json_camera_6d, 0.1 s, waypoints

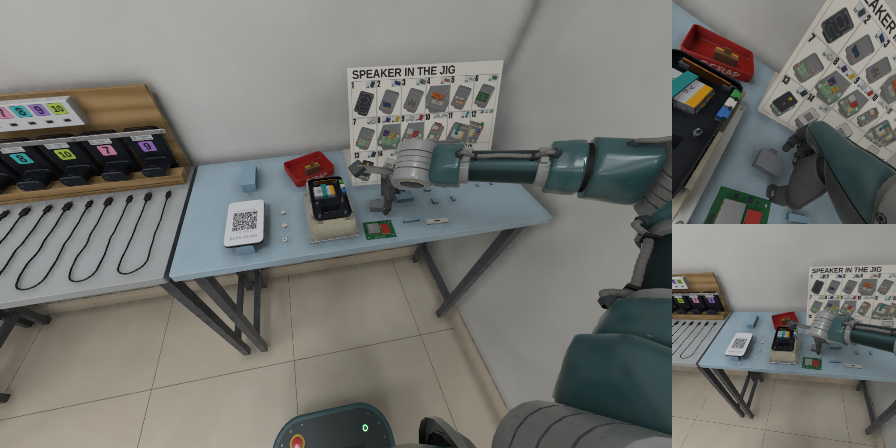R 129 -61 657, 0 63 77, 4 -77 63, 35, tips 15 13 125, 15 82 126, 6 43 74, -10 40 66, -22 40 58. Base. Camera 497, 0 -64 -77
{"arm": {"position": [0.129, -0.061, 0.657], "rotation": [-0.999, -0.027, 0.024, 0.036, -0.772, 0.634], "gripper": 0.035, "thumb": [0.015, 0.013, 0.125], "index": [0.015, 0.082, 0.126], "middle": [0.006, 0.043, 0.074], "ring": [-0.010, 0.040, 0.066], "little": [-0.022, 0.040, 0.058]}, "base": [0.000, 0.000, 0.000]}

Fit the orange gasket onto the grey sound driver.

{"arm": {"position": [0.126, -0.068, 0.650], "rotation": [-0.986, 0.117, -0.118, -0.166, -0.755, 0.634], "gripper": 0.041, "thumb": [0.015, 0.009, 0.125], "index": [0.015, 0.085, 0.126], "middle": [0.006, 0.044, 0.074], "ring": [-0.010, 0.040, 0.066], "little": [-0.021, 0.040, 0.059]}, "base": [0.000, 0.000, 0.000]}
